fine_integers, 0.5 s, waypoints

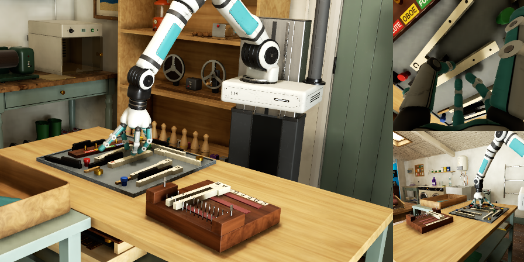R 506 -273 852, -2 -13 -99, 16 98 -13, 31, tips 0 -23 147, 113 -36 129, 14 19 146, -13 19 147, -110 -36 132. Base. Camera 1815 627 1358, -86 -43 -26, -46 89 5
50647,-27275,85172,-2569,-31120,2050,3066,0,-2343,14692,11274,-3638,12931,1382,1897,14649,-1347,1875,14667,-11038,-3562,13154,0,0,0

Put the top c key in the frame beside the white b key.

50821,-27157,82868,-2483,-31135,2092,3052,0,-2248,14692,11289,-3636,12961,1405,1852,14668,-1296,1783,14665,-11371,-3665,12812,-12,-16,0
